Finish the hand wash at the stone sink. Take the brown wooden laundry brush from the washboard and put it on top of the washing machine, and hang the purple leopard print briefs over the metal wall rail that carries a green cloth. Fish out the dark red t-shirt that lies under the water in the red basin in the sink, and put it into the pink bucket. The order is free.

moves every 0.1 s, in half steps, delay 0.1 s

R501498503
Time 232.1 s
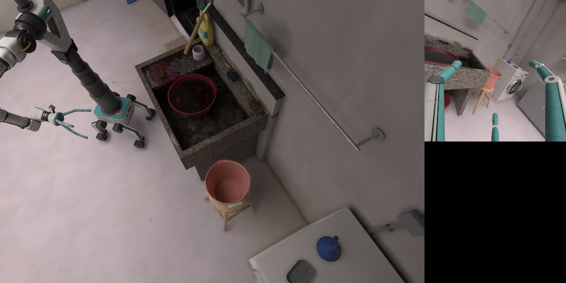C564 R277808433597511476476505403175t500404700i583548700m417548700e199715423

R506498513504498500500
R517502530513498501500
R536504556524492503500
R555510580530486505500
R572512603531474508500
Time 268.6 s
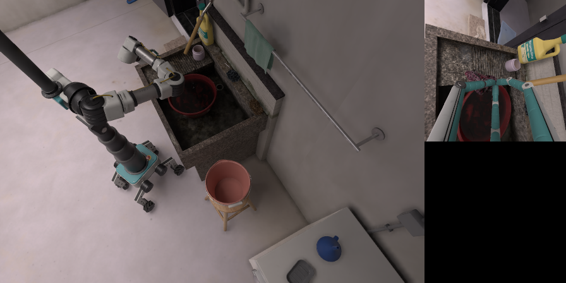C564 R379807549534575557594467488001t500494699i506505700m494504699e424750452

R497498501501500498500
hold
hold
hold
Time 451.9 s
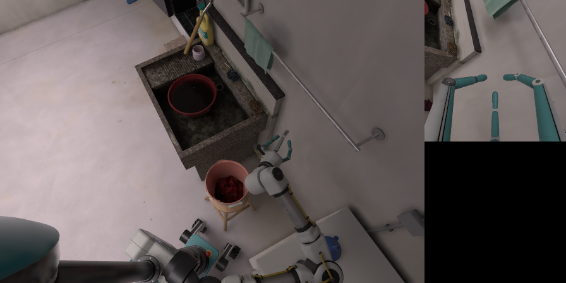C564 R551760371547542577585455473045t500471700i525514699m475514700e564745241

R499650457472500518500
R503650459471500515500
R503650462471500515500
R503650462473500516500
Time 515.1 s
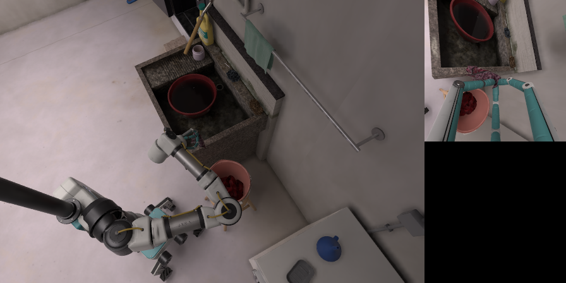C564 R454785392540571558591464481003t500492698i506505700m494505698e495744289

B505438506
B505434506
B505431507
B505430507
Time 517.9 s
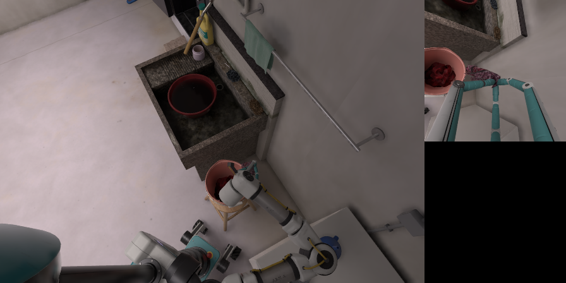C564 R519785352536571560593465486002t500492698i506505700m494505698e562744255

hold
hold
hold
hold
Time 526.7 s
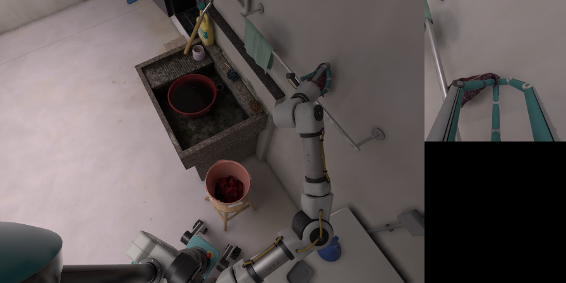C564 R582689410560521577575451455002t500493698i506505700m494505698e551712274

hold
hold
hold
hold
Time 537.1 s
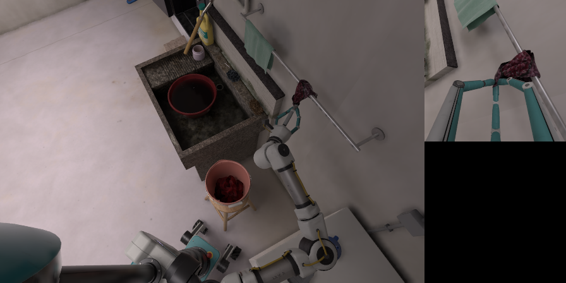C564 R564740401552519583579451462002t500493698i506505700m494505698e561739259

hold
hold
hold
hold
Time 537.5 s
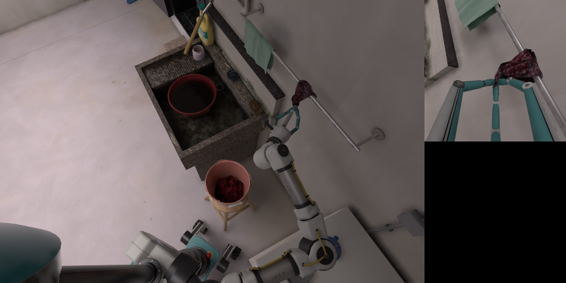C564 R564741401552519583579451462002t500493698i506505700m494505698e561739259

hold
hold
hold
R497494501
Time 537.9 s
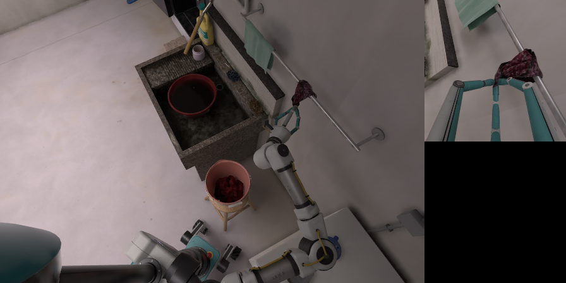C564 R564741401552519583579451462002t500493698i506505700m494505698e561739259

R499490502
R499488502
R500486500
hold
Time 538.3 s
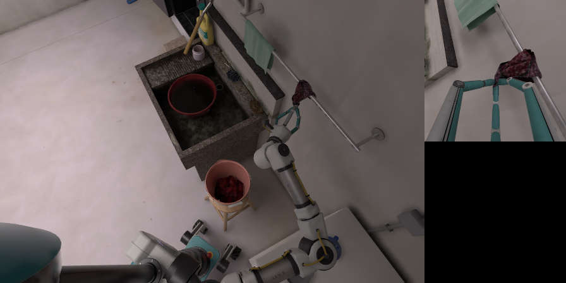C564 R564740401552519583579451462002t500493698i506505700m494505698e561739259

hold
hold
hold
hold
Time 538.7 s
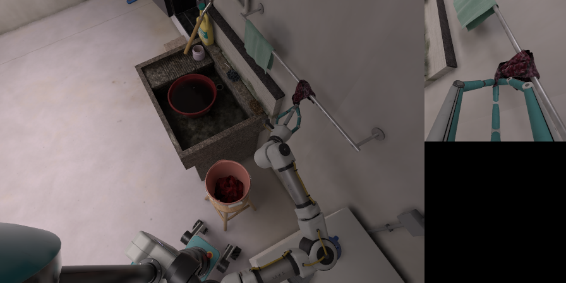C564 R564739401552519583579451462002t500493698i506505700m494505698e561738259

hold
hold
hold
hold
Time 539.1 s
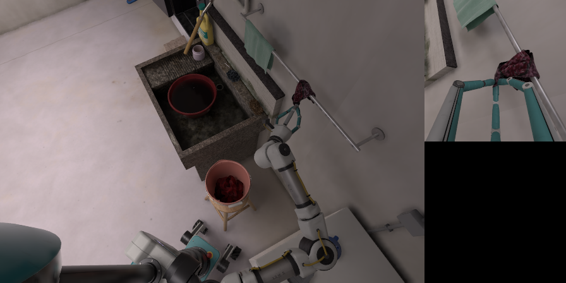C564 R564739401552519583579451462002t500493698i506505700m494505698e561738259

R496494500
R496492500
R496488500
R496488500
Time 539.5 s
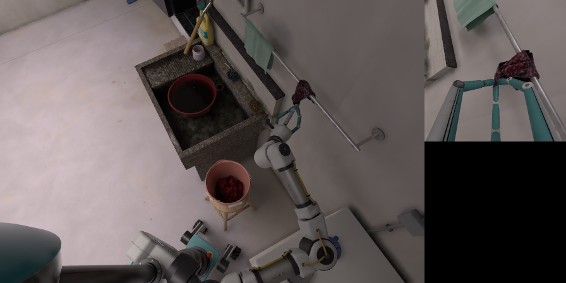C564 R564739401552519583579451462002t500493698i506505700m494505698e561738259

hold
hold
R496496500
hold
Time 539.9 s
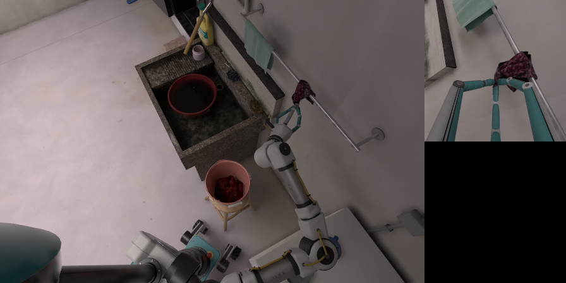C564 R564738401552519583579451462002t500493698i506505700m494505698e561738259

hold
hold
R496498500i452470466m545472469
R496500500t500527487i463477476m534478479
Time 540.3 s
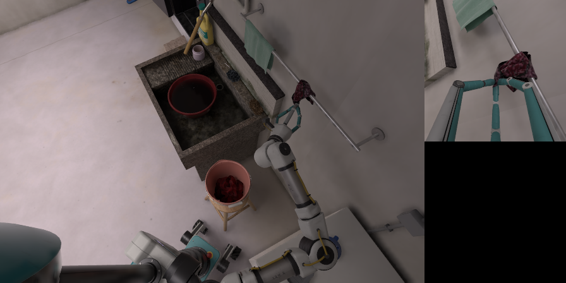C564 R564738401552519583579451462002t500493698i506505700m494505698e561738259

R494502498t500503497i491493492m508493494
Rt500484501i513506499m486506500
R493500493t500481502i518509500m482509501
R492498490t500482503i519510503m481511503
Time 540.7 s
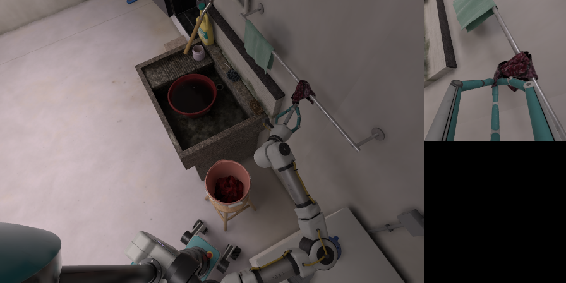C564 R564738401552519583579451462017t500482698i511507697m488507697e561738259

R488498485t500495501i508504501m493504501
R485498479i501500500
R479496470t500502500m502499500
R472494458
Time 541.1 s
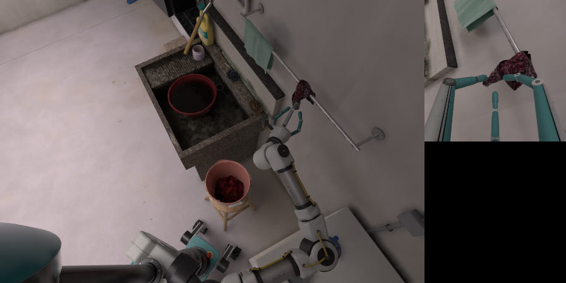C564 R563738399552519583579451462042t500473700i524513699m476514699e562738257

R464490449
R459488441
R457484437
R457484434
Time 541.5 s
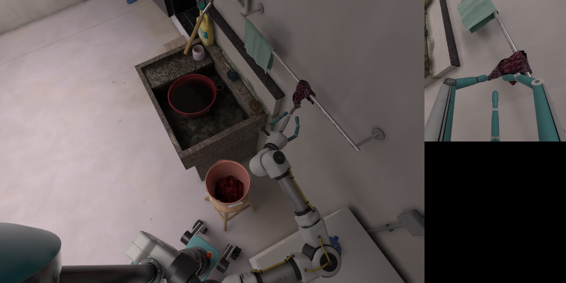C564 R558737391552519583579451462041t500473700i524513699m477513699e563738253

R461484442
R467486451
R477490469
hold
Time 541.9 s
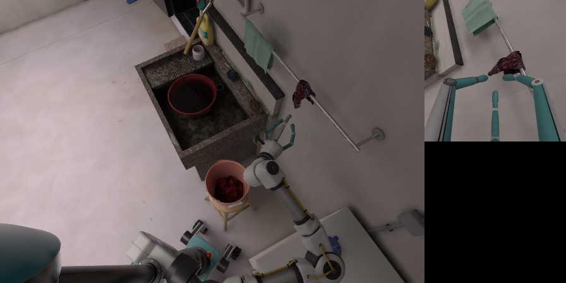C564 R552735381552519583579451462041t500473700i524513699m477513699e564737248

hold
hold
hold
hold
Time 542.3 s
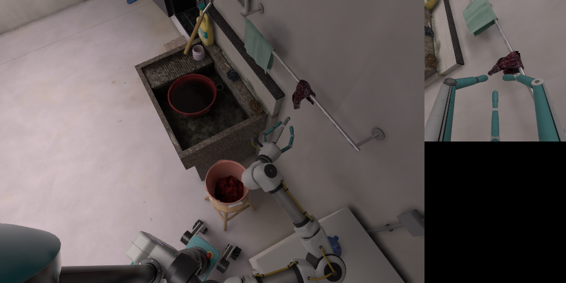C564 R551735380552519583579451462041t500473700i524513699m477513699e564737248

hold
hold
hold
hold
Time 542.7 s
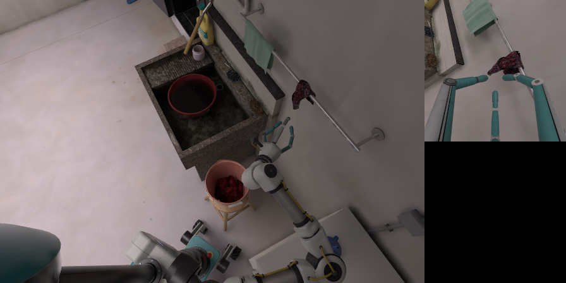C564 R551735380552519583579451462041t500473700i524513699m477513699e564737248

hold
hold
hold
hold
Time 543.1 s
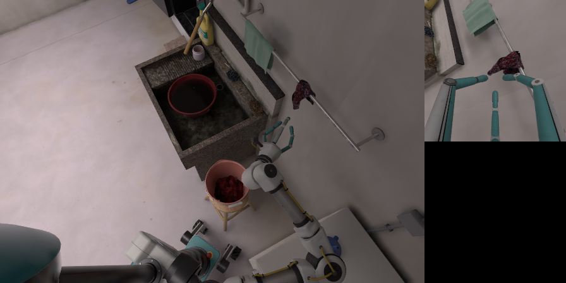C564 R551735380552519583579451462041t500473700i524513699m477513699e564737248

hold
R495498497
R488504485493500503500
R479514470486500507500
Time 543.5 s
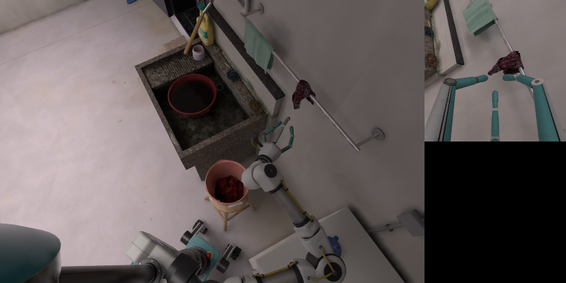C564 R551735380552519583579451462041t500473700i524513699m477513699e564737248

R467524451476500515500
R457534437468500520500
R453540429464500522500
R453542429463500521500
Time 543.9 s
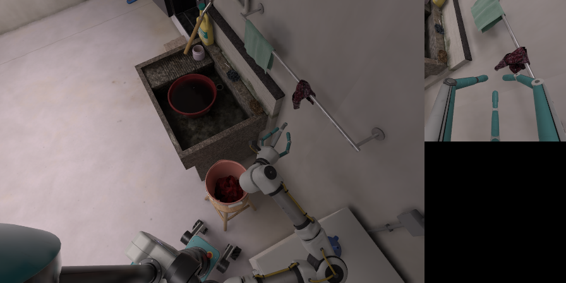C564 R546741372550534580583453469040t500473700i524513699m477513699e565734247

R460534439469500518500
R468526453477500514500
R479514473486500507500
hold
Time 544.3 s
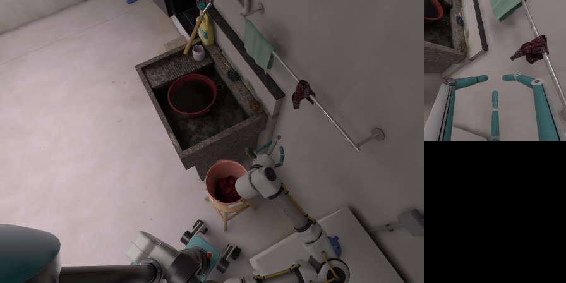C564 R540748362545551573587457476040t500473700i523513699m477513699e565732246

hold
R496498500
hold
hold
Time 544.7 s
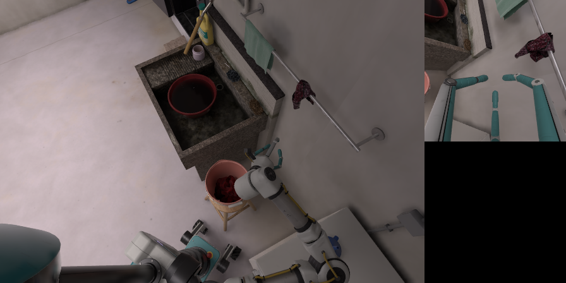C564 R539748361545553572587457477040t500473700i523513699m477513699e565732246

hold
hold
hold
hold
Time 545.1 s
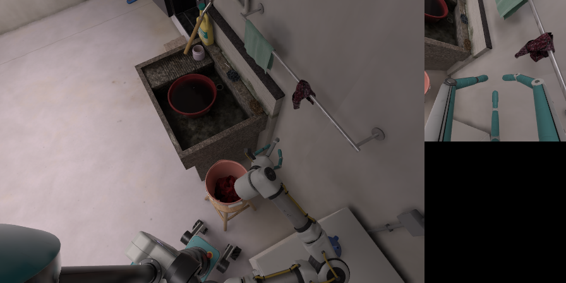C564 R539748361545553572587457477040t500473700i523513699m477513699e565732246

hold
hold
hold
hold
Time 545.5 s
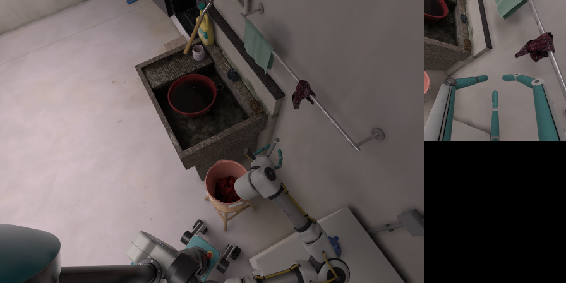C564 R539748361545553572587457477040t500473700i523513699m477513699e565732246

hold
hold
hold
hold
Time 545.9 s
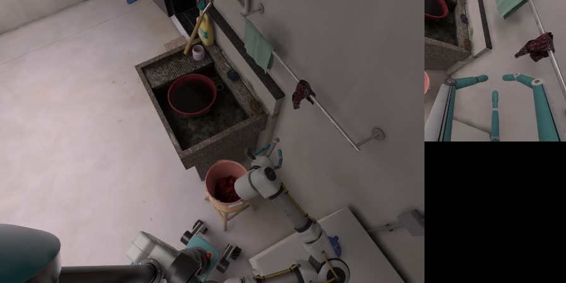C564 R539748361545553572587457477040t500473700i523513699m477513699e565732246

done
